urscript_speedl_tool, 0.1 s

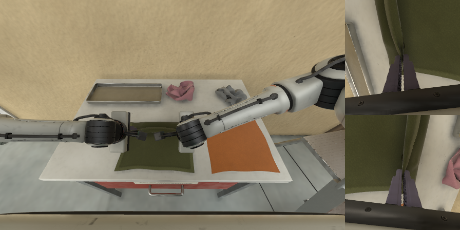R 43 495 299, -1 85 53, 1 -53 85, 5. L -169 493 298, 1 85 52, 0 52 -85, 6. Base. Head 0 52. Camera 1330, 0 79 62, 100 0 0

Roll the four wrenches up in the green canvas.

speedl(in_tool([0.000, 0.000, 0.000, 0.00, 0.00, 0.00]), a=5) # right
rq_move(248) # right
speedl(in_tool([0.000, 0.000, 0.000, 0.00, 0.00, 0.00]), a=5) # left
rq_move(248) # left
set_base([0.000, 0.000, 0.00])
set_head([0.00, 0.00])
